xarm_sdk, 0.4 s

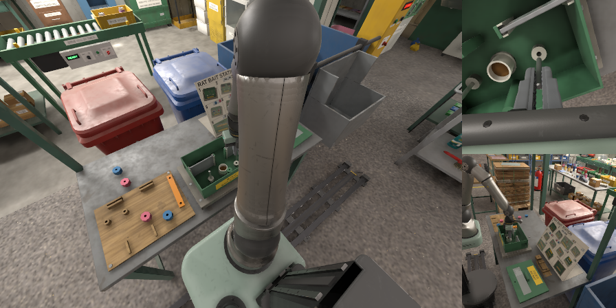R 345 -175 128, 0 0 -100, -34 -94 0, 7. Base. Camera -8 107 722, 48 -34 -80, -58 -82 0
arm.set_servo_cartesian([345.4, -175.0, 127.7, -179.8, 0.0, -20.1])
arm.set_gripper_position(52)
base.move(0.0, 0.0, 0.0)

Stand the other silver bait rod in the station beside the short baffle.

arm.set_servo_cartesian([343.7, -173.9, 108.5, -180.0, -0.4, -20.1])
arm.set_gripper_position(0)
base.move(0.0, 0.2, 0.0)
